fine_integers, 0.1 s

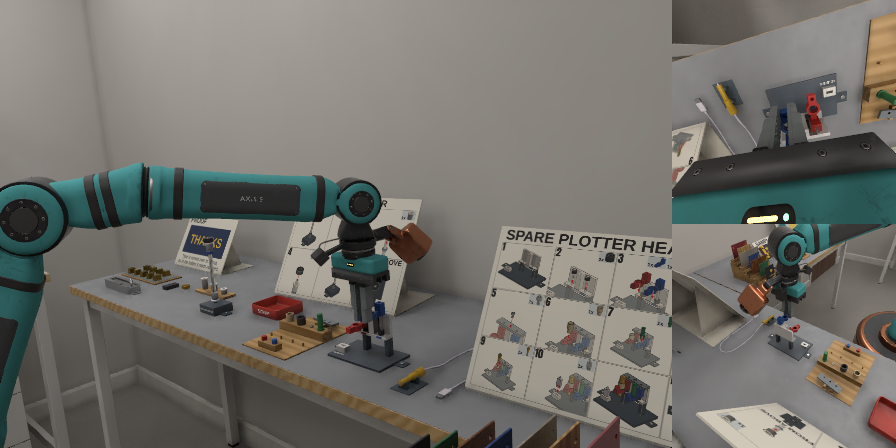R 818 -180 108, 0 0 -100, -27 96 0, 11. Camera 286 -1141 491, 45 88 -18, 88 -46 -8
81838,-18000,10791,-4342,31104,27,1086

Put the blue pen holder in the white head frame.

81833,-17964,10150,-4328,31115,15,5
